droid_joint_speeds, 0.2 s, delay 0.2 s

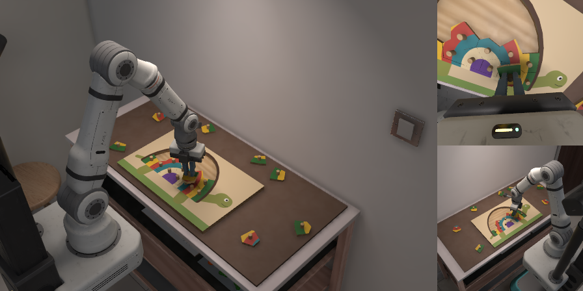R joints -2 21 129 -1 30 -26, 455 9 879, 0 -1 -100, 48 -88 1, 11. Torso joints 474. Base. Camera -346 -1012 2068, 52 57 -64, 72 -70 -3

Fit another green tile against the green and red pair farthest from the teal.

[-0.60, 0.19, -0.35, 0.02, 0.18, -0.41, 1.00, 0.000, 0.000, 0.000, 0.00]
